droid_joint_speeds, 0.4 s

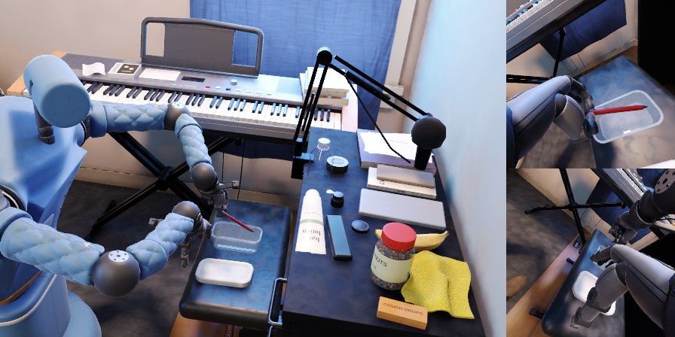R joints 112 20 -97 98 -91 45 171, 584 53 593, 0 0 -100, 9 100 0, 96, tips 17 -18 119, 29 108 123, 6 112 122, -19 112 118. L joints 111 37 -97 105 63 -110 162, 647 252 585, 17 -6 -98, 3 -100 6, 1, tips 18 -34 107, 25 -57 110, 6 -45 65, -14 -43 57. Torso joints 23. Camera 798 -1119 1568, -4 86 -51, 99 8 6

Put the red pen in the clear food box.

[0.01, 0.00, 0.01, 0.01, 0.00, 0.01, 0.01, 0.00, 0.000, 0.000, 0.000, 0.000, 0.000, 0.000, 0.000, 0.000, 0.000, 0.000, 0.000, 0.000, -0.02, -0.03, -0.02, -0.04, 0.02, 0.02, 0.03, 1.00, 0.000, 0.005, 0.002, 0.000, -0.003, 0.003, 0.000, 0.002, 0.003, 0.000, 0.004, 0.006, -0.005]
